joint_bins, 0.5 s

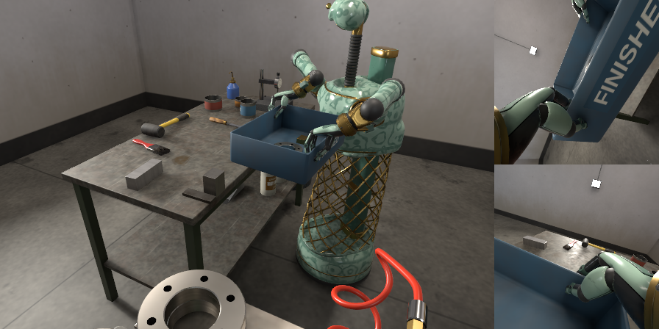R joints 139 -9 78 87 91 93 -28, 406 65 925, 46 27 -85, 61 -79 8, 0, tips 13 32 104, 18 43 106, 5 44 105. L joints 163 42 -23 60 20 -70 -106, 423 415 923, 36 8 -93, -59 79 -16, 0, tips 13 -33 104, 18 -44 105, 3 -44 105. Torso joints 489. Camera 854 1156 1352, -26 -84 -48, -95 30 0

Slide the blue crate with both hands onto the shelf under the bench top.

126 128 127 132 127 127 132 0 128 128 128 128 129 129 128 128 128 129 130 128 133 126 132 126 2 128 128 128 128 128 128 128 128 128 92
